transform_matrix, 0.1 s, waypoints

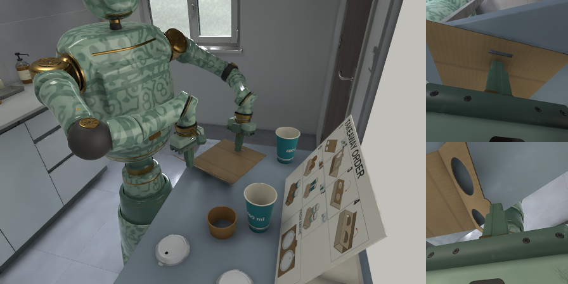R 358 -40 99, -1 -1 -100, -6 -100 1, 0. L 376 232 16, -1 -25 -97, 100 -6 1, 0. Base. Camera 880 -555 628, -53 66 -53, 80 60 -5
right matrix: 0.998 -0.065 -0.012 0.358 -0.065 -0.998 -0.013 -0.040 -0.011 0.013 -1.000 0.099; gripper: 0.000
left matrix: 0.064 0.998 -0.009 0.376 0.967 -0.064 -0.247 0.232 -0.247 0.008 -0.969 0.016; gripper: 0.000
base: 0.000 0.000 0.000

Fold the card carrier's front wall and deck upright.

right matrix: 0.998 -0.065 -0.008 0.361 -0.065 -0.998 0.000 -0.022 -0.008 0.000 -1.000 0.107
left matrix: 0.063 0.998 -0.022 0.377 0.962 -0.066 -0.264 0.230 -0.264 -0.005 -0.964 0.008
base: 0.000 0.000 0.001
